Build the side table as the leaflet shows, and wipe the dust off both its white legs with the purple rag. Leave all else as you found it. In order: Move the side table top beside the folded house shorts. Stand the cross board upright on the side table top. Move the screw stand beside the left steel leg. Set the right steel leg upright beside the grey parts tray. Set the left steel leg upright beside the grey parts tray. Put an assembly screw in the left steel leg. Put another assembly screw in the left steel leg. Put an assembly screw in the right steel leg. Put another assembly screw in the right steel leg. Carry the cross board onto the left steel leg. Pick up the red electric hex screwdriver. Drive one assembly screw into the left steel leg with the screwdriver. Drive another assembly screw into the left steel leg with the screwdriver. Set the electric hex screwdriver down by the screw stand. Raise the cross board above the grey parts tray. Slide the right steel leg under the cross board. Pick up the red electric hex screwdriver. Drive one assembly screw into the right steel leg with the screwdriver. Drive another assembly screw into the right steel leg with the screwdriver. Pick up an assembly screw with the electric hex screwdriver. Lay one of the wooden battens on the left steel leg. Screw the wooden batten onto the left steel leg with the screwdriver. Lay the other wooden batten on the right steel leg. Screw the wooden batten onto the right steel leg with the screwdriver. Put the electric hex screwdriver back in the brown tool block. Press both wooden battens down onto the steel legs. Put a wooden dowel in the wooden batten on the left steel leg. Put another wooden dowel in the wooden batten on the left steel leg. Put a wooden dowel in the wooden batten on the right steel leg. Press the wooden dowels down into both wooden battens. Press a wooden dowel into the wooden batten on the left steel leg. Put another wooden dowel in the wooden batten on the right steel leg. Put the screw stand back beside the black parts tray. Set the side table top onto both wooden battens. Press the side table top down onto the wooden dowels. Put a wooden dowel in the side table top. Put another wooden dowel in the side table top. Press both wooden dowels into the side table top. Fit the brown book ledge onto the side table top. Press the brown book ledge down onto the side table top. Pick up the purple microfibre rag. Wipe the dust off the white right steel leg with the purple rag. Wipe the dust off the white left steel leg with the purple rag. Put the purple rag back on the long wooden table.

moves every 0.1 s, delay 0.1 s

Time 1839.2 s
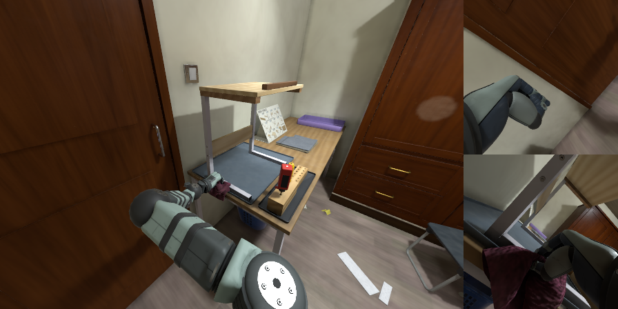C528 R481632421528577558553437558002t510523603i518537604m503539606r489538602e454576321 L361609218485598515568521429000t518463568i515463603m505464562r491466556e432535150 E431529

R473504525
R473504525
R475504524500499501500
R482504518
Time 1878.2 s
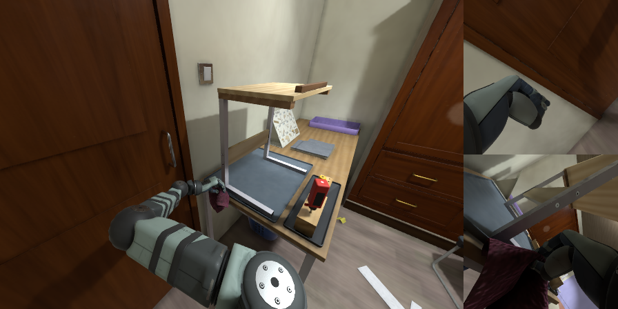C528 R490626394562576519564437544002t511524602i518538604m503539606r489539602e448575307 L361608217485598514568521429000t518463568i515463603m505464562r491466556e432534149 E431529

R491489494502485505500
R489486493502481507500
R488485492502479508500t507540476
R488485492502479508500
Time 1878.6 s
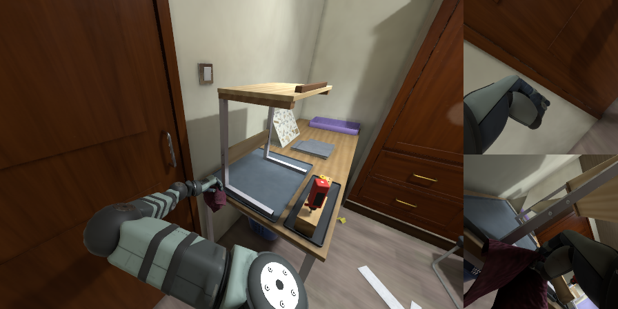C528 R485620392547581536556441558002t512524602i518538604m503538606r489539602e447563297 L361608217485598514568521429000t518463568i515463603m505464562r491466556e432534149 E431529

R488486492502479507500e506470480
R488485493502479507500e511466488
R488485494502479508500e515465493
R488485494503478508500e514471493
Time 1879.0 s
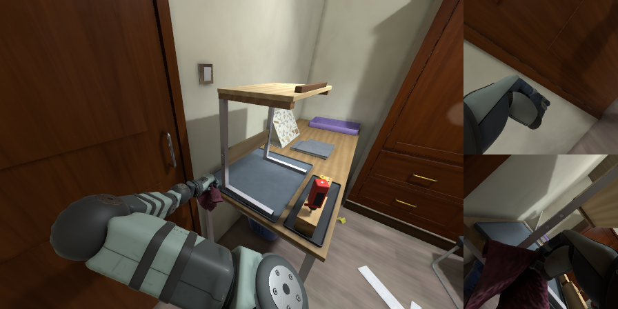C528 R478614390524583550541445572001t513524602i518538604m503538605r489539602e452549290 L361609217485598515568521429000t518463568i515463603m505464562r491466556e432534150 E431529

R488485494503478508500
R488485494502479508500
R489486494502479507500
R489486494502478507500
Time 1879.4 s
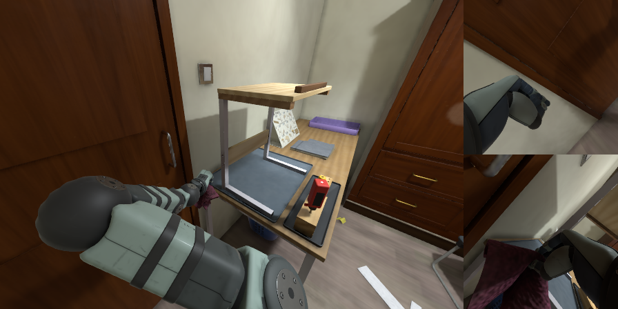C528 R472608387498583556522446581001t513524602i518538604m503537605r489539602e457539287 L361609217485598515568521429000t518463568i515463603m505464562r491466556e432534150 E431529

R489486495502478508500
R489486495502479508500
R490486495502479508500
R489486496502479508500
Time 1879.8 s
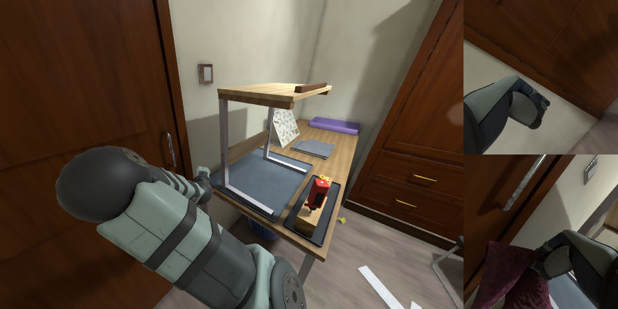C528 R465603384470579553502445583001t514524602i518538604m503537604r489539602e468528292 L361609217485598515568521429000t518463568i515463603m505464562r491466556e432534150 E431529

R490487496502479507500i495472480
R490487496502480507500t505540476
R490487497502480507500e559490543
R489487497502480507500e542502540
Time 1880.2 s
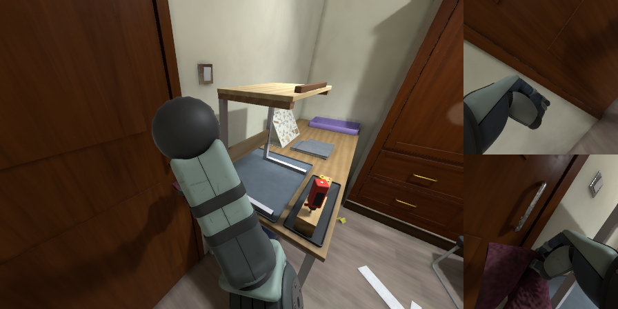C528 R460598382450574545486442580001t515524603i518539604m504536604r489539602e486519304 L361609217485598515568521429000t518463568i515463603m505464562r491466556e432534150 E431529

R489488497502481507500e524509534
R491490497502485505500e510510525
R495494497501490503500e503508515
R498497498500495502500e500505508
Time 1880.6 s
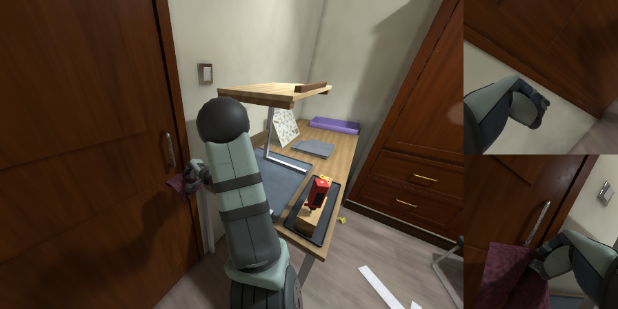C528 R455593381435568534473438574001t516524603i518539604m504536604r489539602e498521317 L361609217485598514568521429000t518463568i515463603m505464562r491466556e432535149 E431529

hold
hold
hold
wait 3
R501499499
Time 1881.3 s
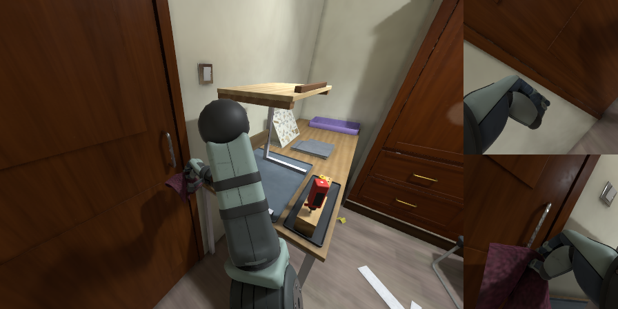C528 R455593381433568532472438573001t516524603i518539604m504536604r489539602e499522319 L361609217485598514568521429000t518463568i515463603m505464562r491466556e432534149 E431529

R501495499e500496500 L501495499e499496501
R501487499e500489500 L501487499e499489501
R501480499e499482500 L501480500e499482501
R501475499e498478497 L501475500e500478501
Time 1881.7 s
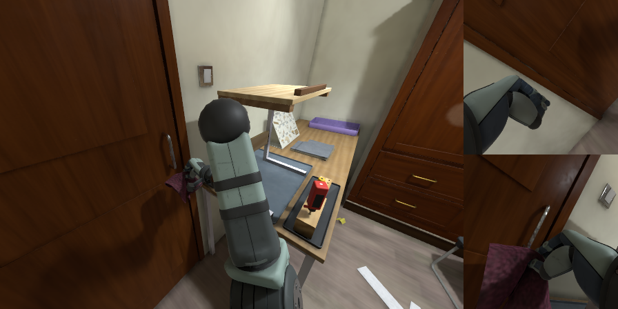C528 R455592381433568532472438573001t516524603i518539604m504536604r489539602e499523318 L361608217485598514568521429000t518463568i515463603m505464562r491466556e432535149 E431529

R501474500e498477496 L501474499e501478501
R501476500e498479498 L501476499e500479501
R501478499e499480500 L501479500e499480501
R501479499e499480501 L501479500e499480501
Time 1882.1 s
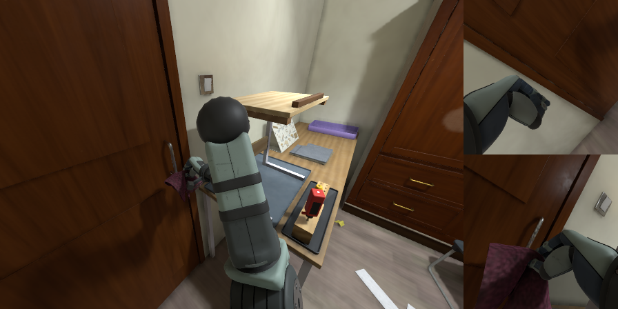C528 R455591381433568532472438573001t516524603i518539604m504536604r489539602e498522317 L361607217485598514568521429000t518463568i515463603m505464562r491466556e432535149 E431529

R501480499e499481502 L501479499e499480501
R501482500e499482504 L501481499e498481501
R501487500e500486507 L501488500e496485502
L501495500
